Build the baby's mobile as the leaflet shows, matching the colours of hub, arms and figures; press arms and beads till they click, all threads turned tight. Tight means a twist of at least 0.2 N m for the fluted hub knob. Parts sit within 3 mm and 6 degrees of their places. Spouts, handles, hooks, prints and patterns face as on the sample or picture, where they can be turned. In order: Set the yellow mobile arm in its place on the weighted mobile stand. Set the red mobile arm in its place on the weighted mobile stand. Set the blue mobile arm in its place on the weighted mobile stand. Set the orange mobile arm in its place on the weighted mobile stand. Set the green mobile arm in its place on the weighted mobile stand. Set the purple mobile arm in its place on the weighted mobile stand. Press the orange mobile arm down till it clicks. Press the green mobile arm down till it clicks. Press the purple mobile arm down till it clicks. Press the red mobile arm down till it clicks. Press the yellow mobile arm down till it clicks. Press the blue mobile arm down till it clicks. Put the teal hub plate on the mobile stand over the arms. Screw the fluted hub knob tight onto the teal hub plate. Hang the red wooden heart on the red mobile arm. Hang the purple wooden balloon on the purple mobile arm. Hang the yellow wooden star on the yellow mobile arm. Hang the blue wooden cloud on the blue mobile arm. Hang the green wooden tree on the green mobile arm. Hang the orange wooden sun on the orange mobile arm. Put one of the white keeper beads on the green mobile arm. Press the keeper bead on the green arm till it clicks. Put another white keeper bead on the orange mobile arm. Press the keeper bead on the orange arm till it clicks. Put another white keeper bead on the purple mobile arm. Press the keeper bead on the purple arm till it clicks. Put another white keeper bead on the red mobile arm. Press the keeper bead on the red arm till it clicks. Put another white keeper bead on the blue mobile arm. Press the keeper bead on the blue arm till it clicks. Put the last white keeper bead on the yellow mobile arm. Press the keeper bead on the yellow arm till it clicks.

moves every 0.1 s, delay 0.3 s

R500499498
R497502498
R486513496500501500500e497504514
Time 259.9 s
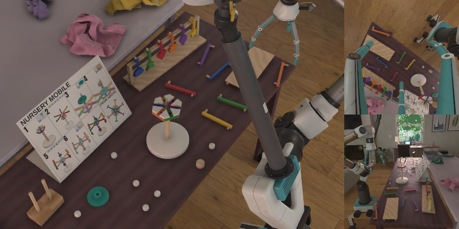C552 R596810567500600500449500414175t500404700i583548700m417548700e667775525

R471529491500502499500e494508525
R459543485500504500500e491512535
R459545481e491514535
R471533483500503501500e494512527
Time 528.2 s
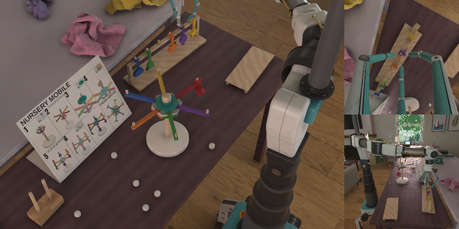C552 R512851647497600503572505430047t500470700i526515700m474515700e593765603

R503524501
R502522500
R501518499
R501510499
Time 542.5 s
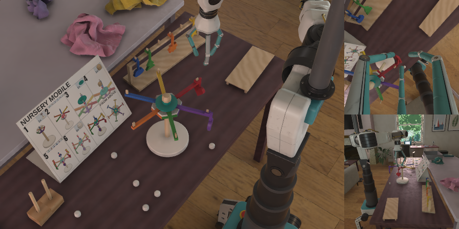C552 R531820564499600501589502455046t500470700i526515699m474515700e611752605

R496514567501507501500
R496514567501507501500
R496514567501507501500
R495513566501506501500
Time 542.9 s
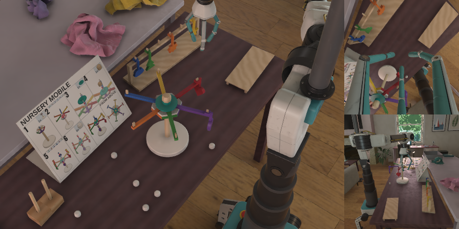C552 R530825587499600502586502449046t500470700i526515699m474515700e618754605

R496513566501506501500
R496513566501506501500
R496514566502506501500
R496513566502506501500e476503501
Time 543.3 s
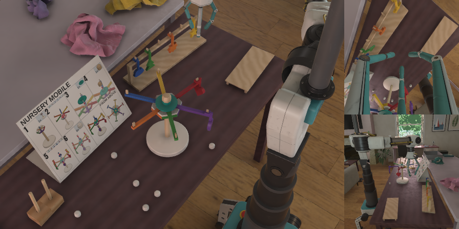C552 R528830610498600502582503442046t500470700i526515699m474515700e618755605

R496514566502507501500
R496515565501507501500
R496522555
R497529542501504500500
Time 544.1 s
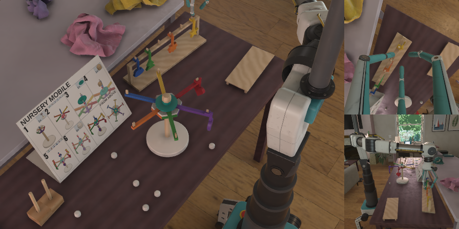C552 R525843656497600502572503431046t500470700i526515699m474515700e601760604

R500502498501500501500
hold
hold
hold
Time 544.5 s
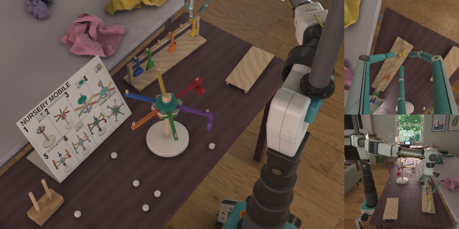C552 R525851660498600502572504430046t500470700i526515699m474515700e598763604

hold
hold
R501497498
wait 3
R501505497
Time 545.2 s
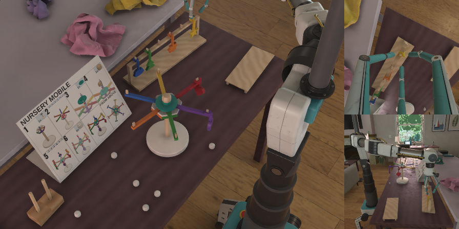C552 R525851660497600503572504430046t500470700i526515699m474515700e598764604

R501512497
R501520497
R501524498
R501522498
R500518498501501500500
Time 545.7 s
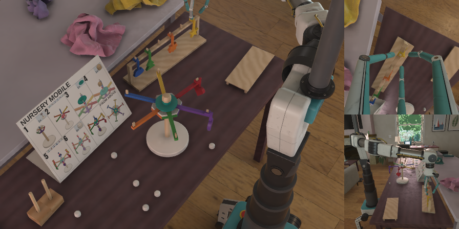C552 R525852660497600503572504430046t500470700i526515699m474515700e599764604

R500510498
hold
R501500498500500500500
Rt500503500i498499500m502498500
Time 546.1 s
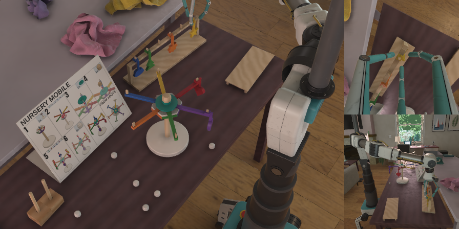C552 R525860660497600503571504430046t500470700i526515699m474515700e597768603

Rt500506500i496498500m504497500
Rm504498500
Rt500506500i496498500m504498500
Rt500506500i496497500m504498500
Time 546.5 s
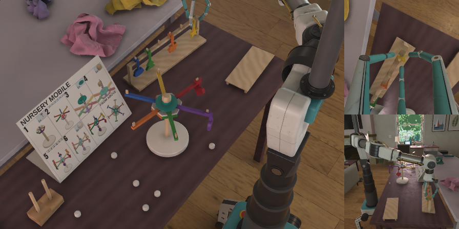C552 R525862660497600503571505430046t500471700i526515699m474515700e597768603

Rt500506500i496497500m504498500
Rt500500499i496498500m504498500
Ri496498500m504498500
Ri496498500m504498500
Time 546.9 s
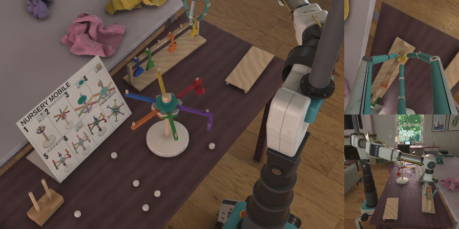C552 R525862660497600503571504430033t500478700i520512699m480512699e597768603

Ri496498500m504498500
Rt500499500i496498500m504498500
Ri496498500m504497500
Ri496497500m504497500
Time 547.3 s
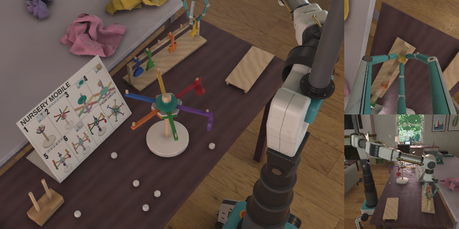C552 R525862660497600503571504430026t500479699i516509699m484509699e597768603

R500498498i496497500m504497500
Rt500501500i498498499m503498499
Rt500506499i493495497m507495497
Rt500510497i489493494m512493494
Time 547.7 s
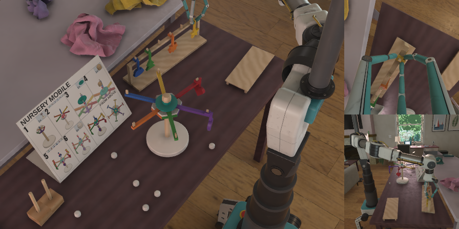C552 R525862659497600503571504430020t500478699i511507700m489507700e597768603

Rt500510497i488492495m512492495
Rt500510497
hold
hold
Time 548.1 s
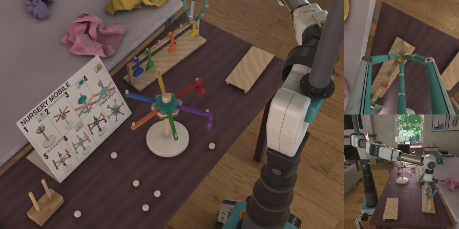C552 R525862659497600503571504430016t500479699i509506699m491506699e597768603

R501492498
R501485498
R502477497
R503474495
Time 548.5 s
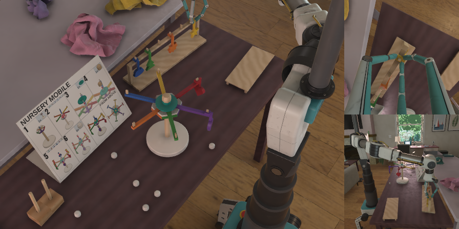C552 R525862659497600503571504430014t500479699i508505699m492505699e597768603

R509470490
R515467484
R515456481500498500500
R510449479500494500500
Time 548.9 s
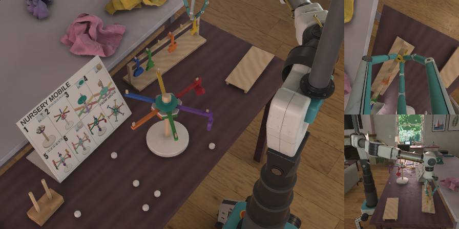C552 R525856659497600503571505430014t500479699i508505699m492505699e599766604

R498453472500483499500
R487465463500471498500
R479477455500463497500
R476483453500459498500e490493500
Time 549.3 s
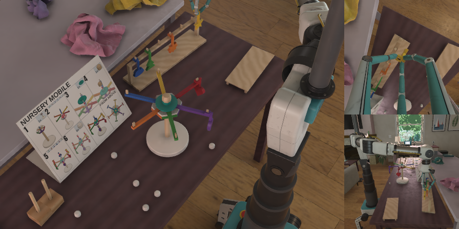C552 R529843654496600504573505431014t500479699i508505699m492505699e608760605

R475485452500458498500
R476486452500458498500
R476487452500459498500
R476487452500459499500
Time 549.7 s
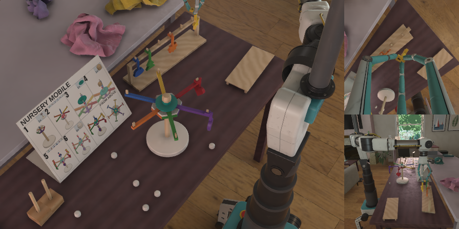C552 R524834641498600503593503463014t500479699i508505699m492505699e608757605

R475487452499458499500t500510497i490493496m509492496
R475487452499458499500
R475487452499458499500
R476487452500459499500
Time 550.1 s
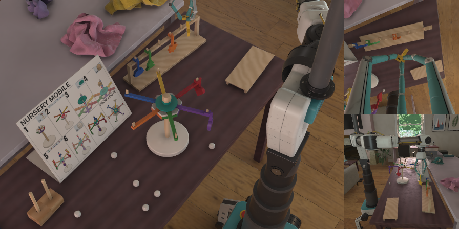C552 R515830625498600503599501511014t500479699i508505699m492505699e604755605

R476486452500459499500
R476486452500459499500
R475487452499458499500
R476488452499458499500e472492493
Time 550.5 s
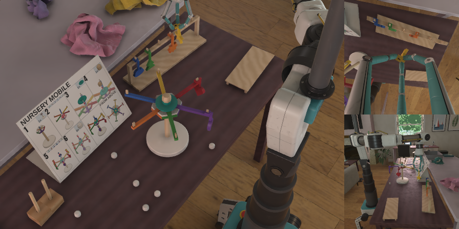C552 R506826610499600501582500557014t500479699i508506699m492505699e596754604

R476488452499458499500
R476487452499459500500
R476488451499459500500
R478492450499461500500
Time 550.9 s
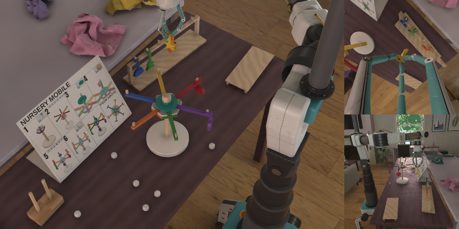C552 R498822594500600500545500589014t500479699i508506699m492505699e587752602

R485502451500469500500
R493511455500480500500
R500515466500490500500
R503513477
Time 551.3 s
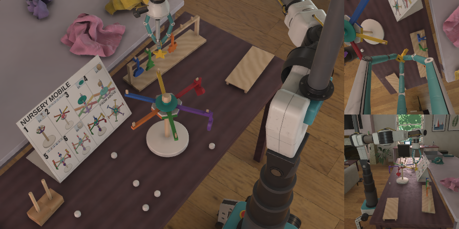C552 R490819580500600500504500600014t500479699i508506699m492505699e576750598

R503508487
R502504493
hold
Ri491492496
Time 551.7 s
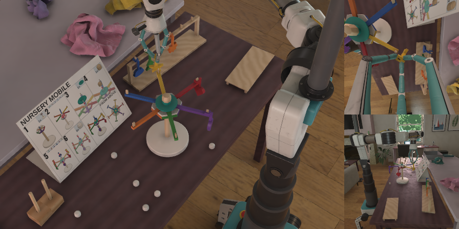C552 R488823565501600500480500598014t500479699i508506699m492505699e571752596

hold
hold
hold
R501506496499498500500
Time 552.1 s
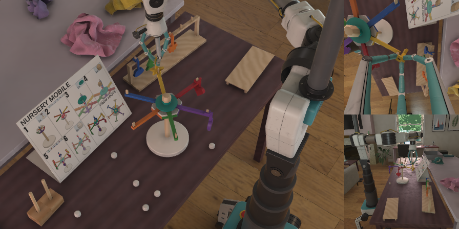C552 R488824564501600499480501598014t500479699i508506699m492505699e571752596

R502513494499497500500
R502518493498496500500
R502518495
R502516496
R501514497
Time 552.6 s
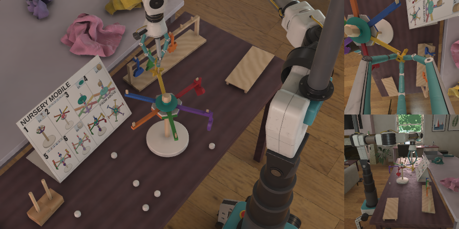C552 R488825563501600499479501598014t500479699i508505699m492505699e571753596

R501513498
R500512499
R500508499
hold
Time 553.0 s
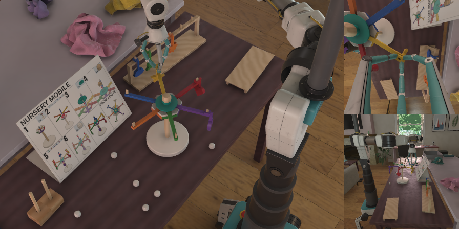C552 R489832562501600497476503597014t500479699i508505699m492505699e571756596

hold
hold
hold
hold
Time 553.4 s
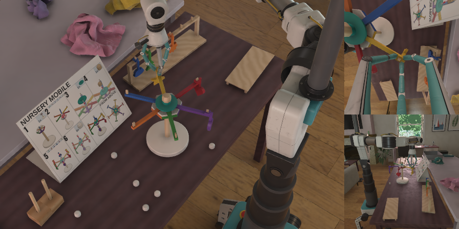C552 R489835562501600497476503597014t500479699i508505699m492505699e571758596

R500500498
hold
Rt500511497
R500500499
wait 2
Rt500506498i496496498m504496498
Rt500501500i500500501m500500501
Rt500499500i501500500m499500500
Rt500498500i501500500m499501500
Rt500497500i502501499m498501499
R500500498t500497500i503501499
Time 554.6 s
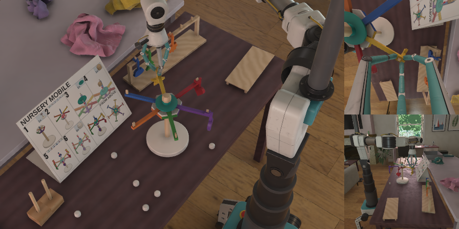C552 R489835562501600497476503597015t500479698i509506699m491506699e571758596

R500500498t500489501i512506500m489506500
Rt500485502i514507501m486508501
Rt500484502
Rt500487501
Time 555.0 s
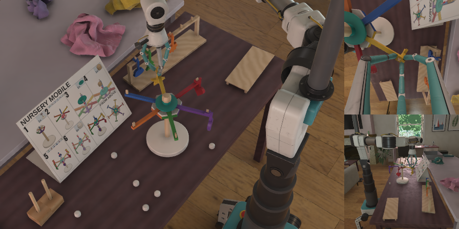C552 R489835562501600497476503597019t500477698i510507699m489507699e571758596

Rt500490501i502501500
hold
Rt500496501
Rt500498501
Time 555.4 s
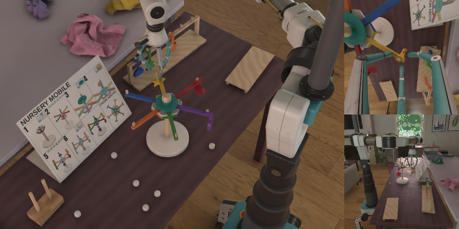C552 R488835562500600497477503597048t500465699i524514699m476515700e571758596

hold
Rt500499500
Rt500500501
Rt500501500
Rt500501500
Rt500502500
Rt500502500
Rt500503500
hold
Rt500503500
Rt500504500
hold
Rt500504500
Rt500504500
Rt500505500
